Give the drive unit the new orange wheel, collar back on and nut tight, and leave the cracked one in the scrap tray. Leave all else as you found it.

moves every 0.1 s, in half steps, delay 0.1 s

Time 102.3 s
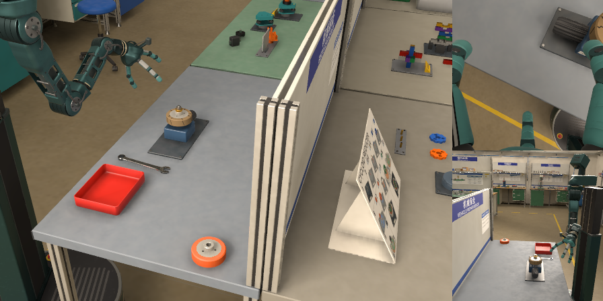C534 R432718710557581517469540414148t500416653i573542653m427542653e369708632

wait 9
R501498499
R511484489500502500500t500506500i495497500m505497500
R527466476501504501500t500512500i490494500m510494500
R544444459504508501500t500511500i490494500m510494500
R555430448504510501500t500509500i491495500m509495500
R561424442504510501500t500506500i491495500m509495500
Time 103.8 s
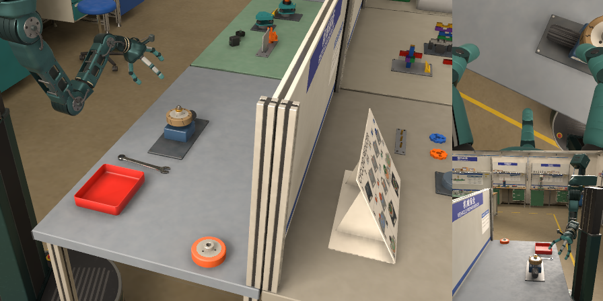C534 R437711706557581516466541415130t500426653i564537653m436537653e371707632

R561424439504510501500t500505500i491495500m509495500
R558428436503510500500t500505500i491495500m509495500
R555428433504512499500t500507500i491495500m509495500
R554430429504512499500t500508500i491495500m509495500
R552432425506512500500t500508500i490494500m510494500
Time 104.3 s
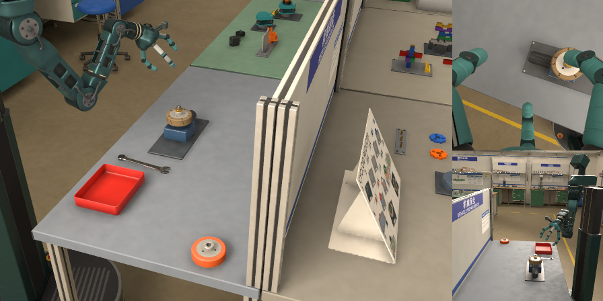C534 R452692689558580514458544420105t500436653i551529653m449529653e383703634

R552436422504512501500t500508500i490494500m510494500
R551438418504512499500t500508500i490494495m510494495
R548440415504512499500t500508500i490494490m510494490
R544444414504512499500t500508500i490494486m510494486
R541446411506512497500t500511494i490494488m510494488
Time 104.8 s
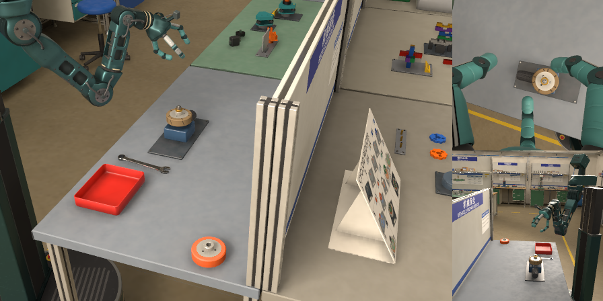C534 R466675668560579512451548427072t500448653i535520648m465520648e398697632

R538448405504514496500t500512490i491495493m509495493
R535454402504514496500t500512487i497498497m503498497
R531458401506514497500t500512489i497498499m503498499
R525462398506514497500t500510493
R522466395504514496500t500506499
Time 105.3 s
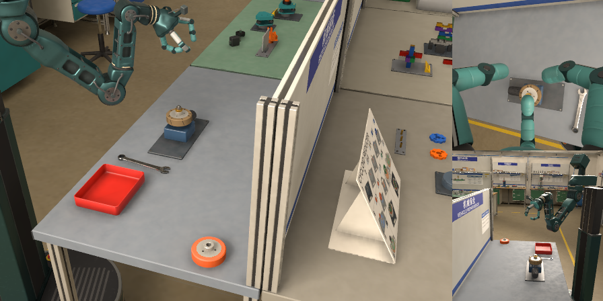C534 R475662644563577508444553436043t500467640i525514637m475514637e412690621

R517472392503514494500t500499503i493496496m507496496
R513476391503514494500t500493503i499500500m501500500
R508482390503516494500t500499498
R504486391503516494500t500506496i501501501m499501501
R500492409503512494500t500506497i502501501m498501501
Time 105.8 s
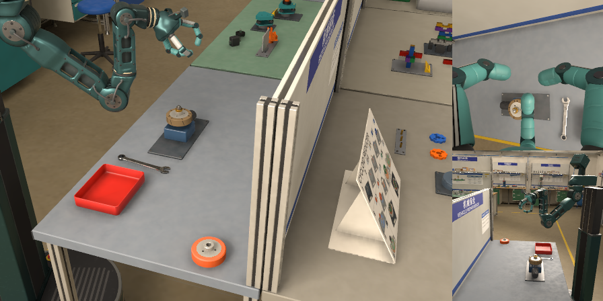C534 R480655615567574503439557445037t500468640i521512636m479512636e418687603

R498496436501508496500
R499498467501504499500
hold
hold
hold
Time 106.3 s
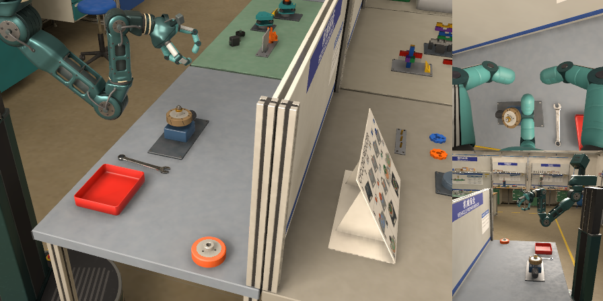C534 R480653600569572500437560451036t500474637i523513636m477513636e417687593

hold
hold
R493526504501500493500
R483556511503500489500
R472586520506498486500
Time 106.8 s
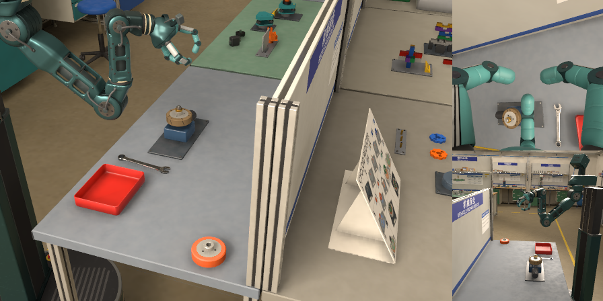C534 R480655601570571500438561451036t500474637i523513636m477513636e415690594

R463600523507496484500
R459608524507496487500
R456606524507496490500
R456604524507496499500
R455604526508494506500
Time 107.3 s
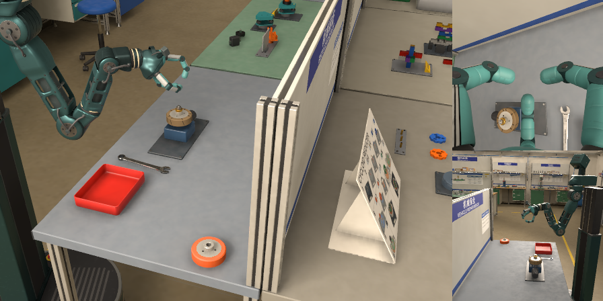C534 R471680607578562506447570453036t500474637i523513636m477513636e379711599

R453602524506494514500
R449600523504494521500
R446596523503494528500
R448590521503494534500
R449584520501492538500
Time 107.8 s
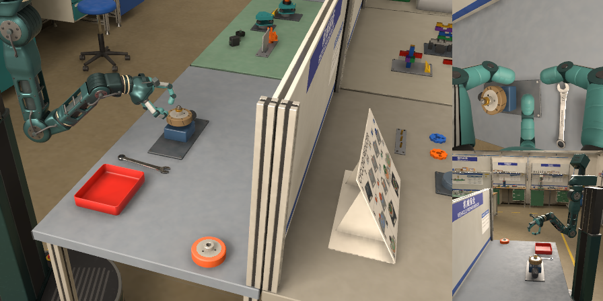C534 R457707613568572513440565454036t500474637i523513636m477513636e354715602

R452576517499492541500
R453570516499494541500
R458564514497494540500
R458560514496494541500
R459556513496494541500
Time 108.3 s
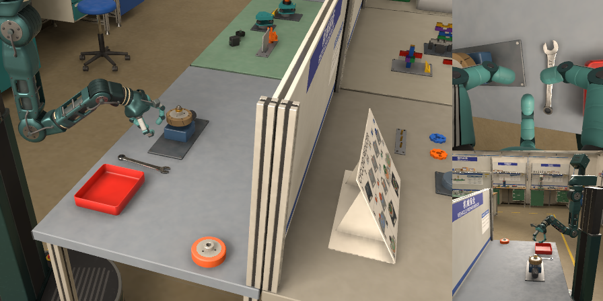C534 R444727618538591515424540449036t500474637i523513636m477513636e351715602

R460554511494494540500
R462556510493494541500
R462554510493494541500
R465550510493494538500
R472542509494496531500
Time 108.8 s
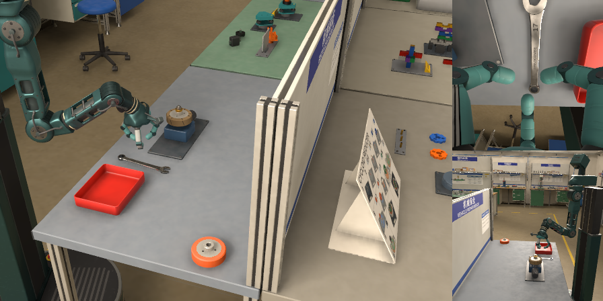C534 R432742620502599511418507443036t500474637i523513636m477513636e357715602

R477530506494496523500
R487516501497498511500
R496504501
hold
hold
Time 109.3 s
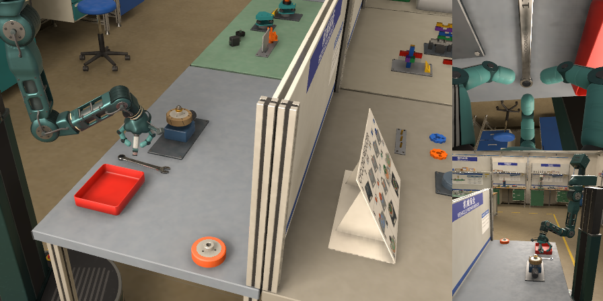C534 R427749622484598507419491441036t500474637i523513636m477513636e360714602

R501516501
R500534503500502500500
R500552503
R500562503500502500500
R499558501500502500500
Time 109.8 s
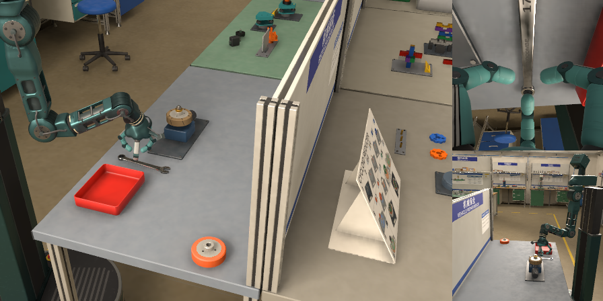C534 R427757622484598507419491442036t500474637i523513636m477513636e358715602

R499544501
R500528500
R500518500
R500510500
hold
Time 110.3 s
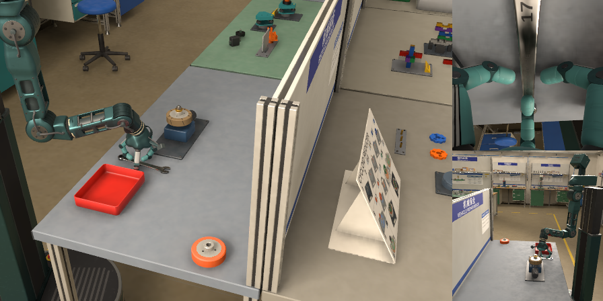C534 R427765622484598508418491443036t500474636i523513636m477513635e356715602

hold
R500506500t500505500i495497500m504498501
Rt500511500i491495500m508495501
Rt500511500i490494500m509495501
Rt500508500i496498500m509495502
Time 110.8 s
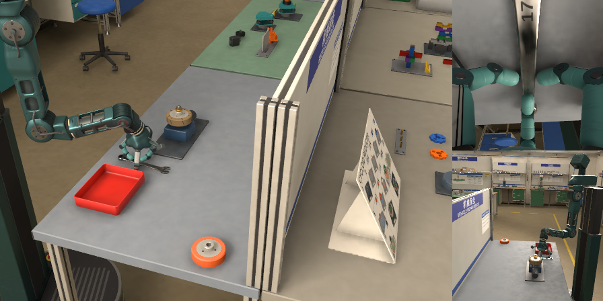C534 R427765623484598508418491443024t500481636i517510636m481511634e356715602

Rt500496500i501500500m502499502
Rm502499503
R501506499t500499499i498499499m498501502
Rt500507497i492495495m504497499
Rt500512494i486492490m510494494
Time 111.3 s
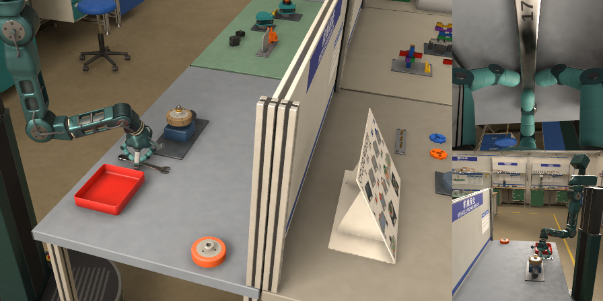C534 R427765623484598508418491443019t500481636i516509637m486508634e356715602

Rt500513492i483490487m514492491
R500500500t500509495i487492491m507496496
R500492500t500506498i491495495m499501502
R500480500500500500500t500503498i494497497m493504506
R500466500500500497500t500501499i497498498m491505506
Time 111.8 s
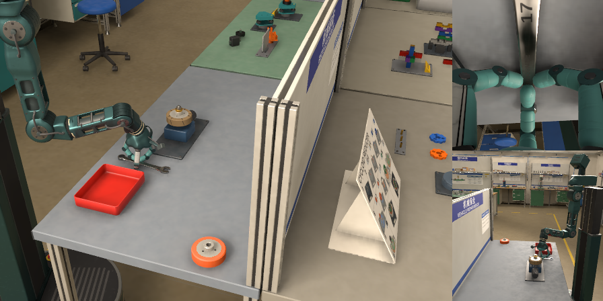C534 R427765622484598507418491443008t500484636i514508636m495503629e356715602

R500450500499500496500t500502498
R497444500497500494500m496502502
R500460500m499501501
hold
Ri497499499
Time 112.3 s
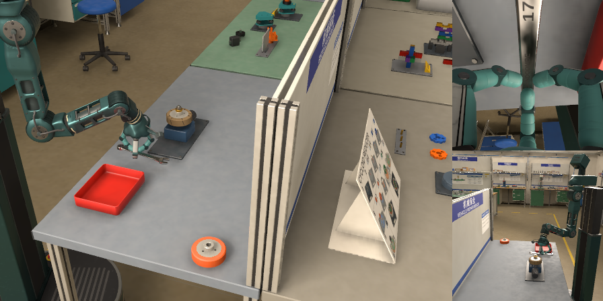C534 R427754622488599506418493443014t500483636i514508636m489506633e356715602

Ri497499499
R503496503t500504498i496498499m501499500
R518480516500498497500
R538462530499494493500
R558448547499492490500
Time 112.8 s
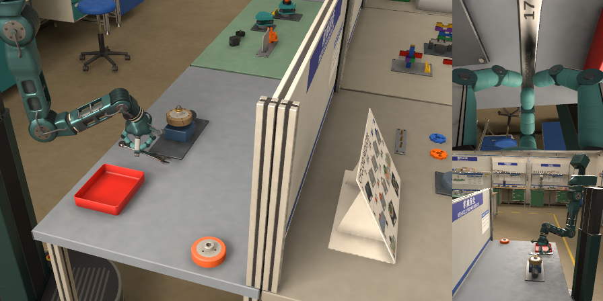C534 R429752625489599506419494442013t500483637i514508637m490506632e358715602

R569442555499492490500i495498497
R575440561500494492500i495498497
R576442562500494492500i495499497m500500501
R578444563500494492500i495499497
R576448562499494493500i495499497
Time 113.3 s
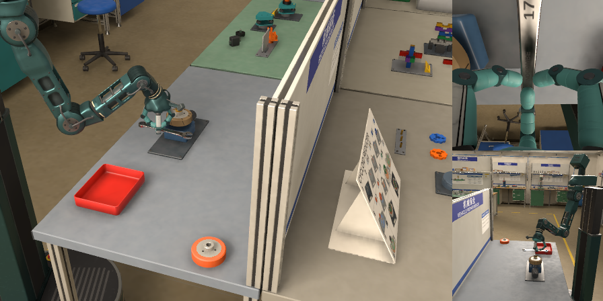C534 R448737639496600505422500437013t500483637i514508637m490506632e378711608

R579450562497496494500i495499497
R581452563497496494500i495499497
R582456565496496496500i495499497
R579462565i495499497
R567476552497498497500i495499497
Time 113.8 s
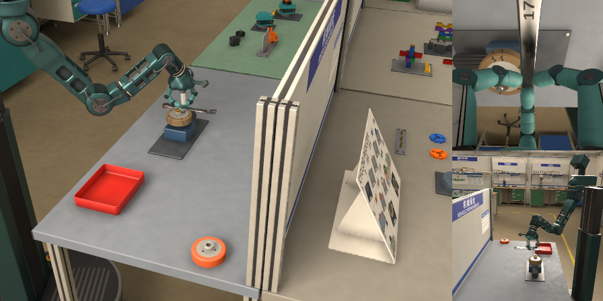C534 R469725656499600501425500434013t500483637i514508637m490505633e400699620

R545492537497498494500i495499497
R523504517499500493500i495499497
R506508506499500493500i495499497
R499508499i495499497m500499500
Ri495499497
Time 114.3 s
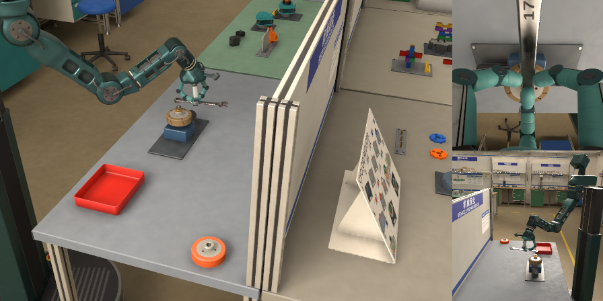C534 R478724663503600499426501433013t500483637i514508637m491505633e408692626

Ri495499497
Ri495499498
R500500500i495499498
R497504503499500496500i495499498
R497510506497498492500i495499497
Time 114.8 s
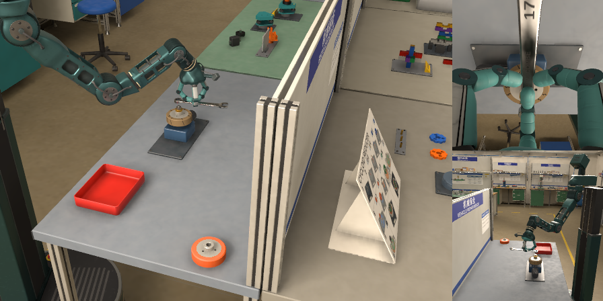C534 R478725663503600499426502433012t500483637i514508638m491505632e407692626

R497514506497498492500i495499497
R499512501i495500497
R500510500499500496500i495500497
R500510500i495500497
R497506500500500497500i495500497
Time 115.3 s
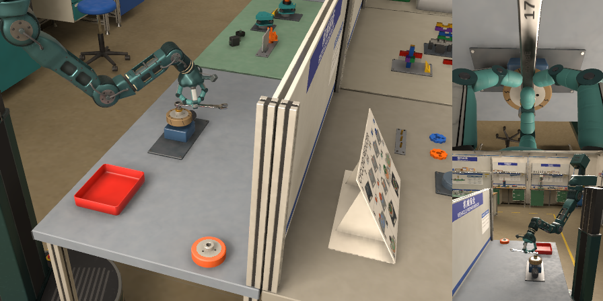C534 R477728664509600497426504432012t500483637i514508637m491505632e404695626

R499502499500500497500t500505497i494499497m500499501
R500500497i494499497m500499501
R500500497i494499497m500499501
R500500497i494499497m500499501
R501500496i494499497m500499501
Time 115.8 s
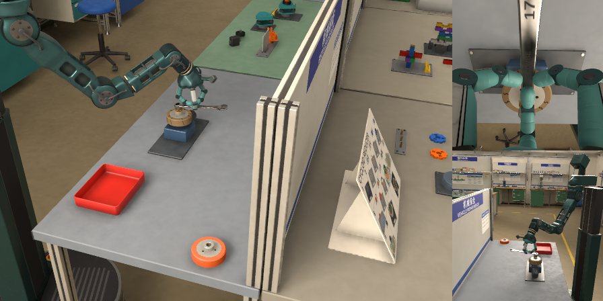C534 R477729663510599497426505432012t500484637i514508638m492505633e403696626

R503500497i494499497m499499501
R504500499i494499497m499500501
R506500500i494499496m499500501
R507502499i494499496m499500501
R507504501500496503500i494499496m499500501
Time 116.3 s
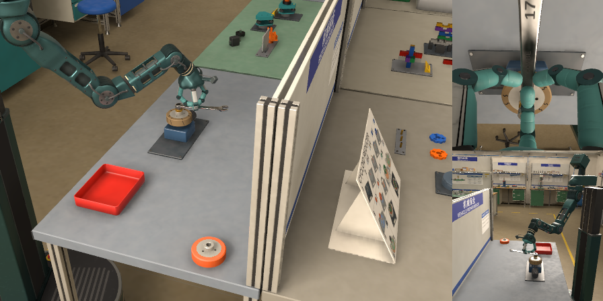C534 R478729663510599497426505432011t500484637i514508638m492505632e404695626

R507506501501494504500i494499496m498500501
R506508497503502506500i494499496m498500501
R504508490503512506500i494499497m498500502
R503508494501504504500t500505496i494499496m498500502
R504508501501494504500i494499496m498500502
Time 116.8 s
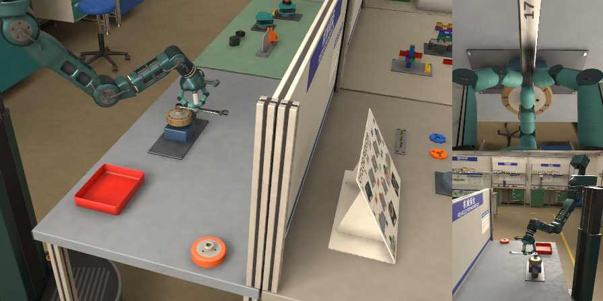C534 R478731663505600499425503434011t500484637i514508638m492505632e405694625

R503508500503496506500i494499496m498500503
R500506497501504504500i494499496m498500503
Ri494499496m498500503
R500502500500500500500i494499496m498500503
R500500500500498500500i494499496m498500502
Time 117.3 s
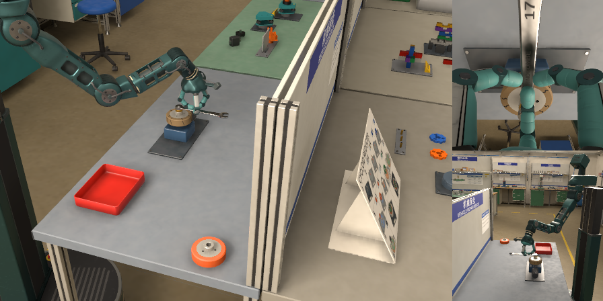C534 R478733663501600500426501433011t500484637i514508638m492505632e407693625

R500500500i494499496m497500503
Ri494499496m497500503
Ri494499496m497500503
R500500500500498500500i494499496m497500503
R501502504501494504500i494499496m497500503
R504502507501490507500i494499496m497500503
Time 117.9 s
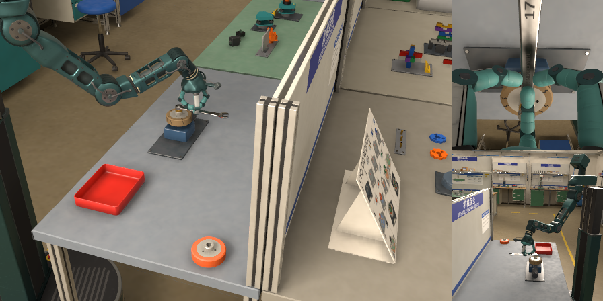C534 R478733663501600500426500432011t500484637i514508638m492505632e407693625

R504502510501488507500i493499496m497500503
R503502511501488501500i493499496m497500503
R503502514501486499500i493499496m497500503
R504502516501486499500i493499496m497500503
R506502517i492498496m497501503
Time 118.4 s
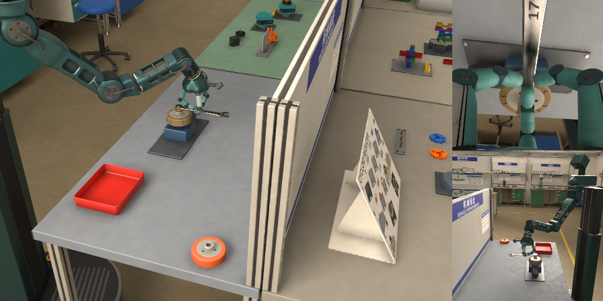C534 R479733664497600501433498425011t500484637i515509637m492505632e410690626

R506504514500496500500i492498496m497501503
Ri492498496m497501503
R504502516i492498496m497501503
R506502517501496499500i491498496m497501503
R506504520501490499500i491498496m497501503
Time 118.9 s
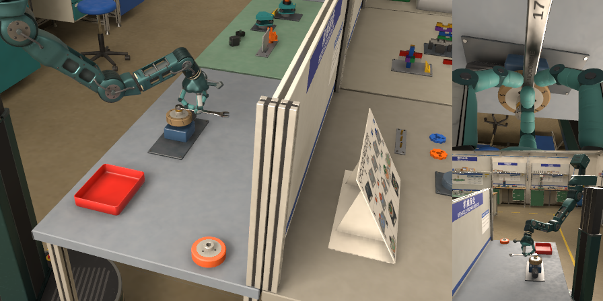C534 R478733664496600500436498423011t500485637i516509637m492504632e410690626

R506502523501482499500t500504498m498501502
R507502527500476500500
R506502528501474501500
R506502528503472500500
R504502530501472499500
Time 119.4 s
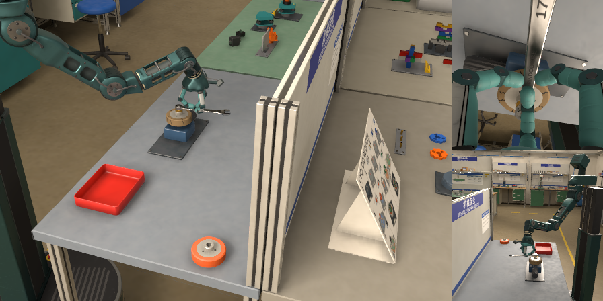C534 R479733666496600499448498415012t500486637i517510638m492505632e412687627

R503502528501472499500
R501502527500472500500
R500502523500474500500
R500500520500478500500
R500500514501484501500t500503497
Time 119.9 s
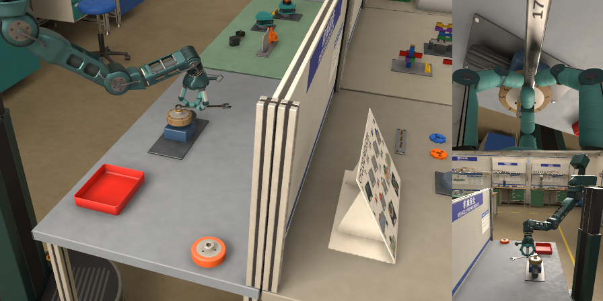C534 R479733671497600499469498405012t500485637i516509638m492505632e415684628

R500500508500490500500
Ri493496496
hold
hold
R503502497499510507500i494497496
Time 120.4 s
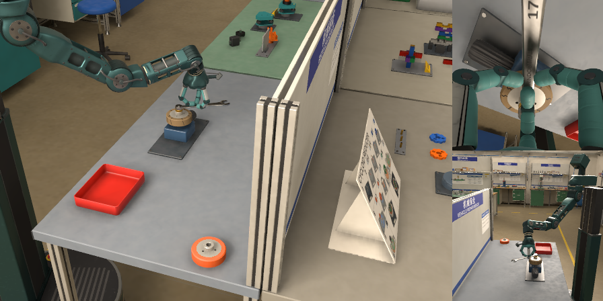C534 R479733672497600498477498403012t500485637i515509638m491505633e416682629

R503504494499520516500i494497496
R504504496496516521500
R504504499496506524500t500502498i495498497
R503504500497500517500t500501499i498499499m499500500
R501502499t500499500i501500500
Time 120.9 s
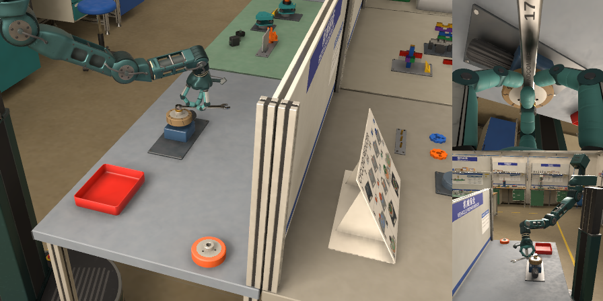C534 R479734672482598497468491406012t500485637i515509638m491505633e423672631

Rt500499500i502501500
Rt500498500i502501501m498501500
Rt500497500i503502501m497501500
Rt500493500i505503500m494503501
Rm493504502
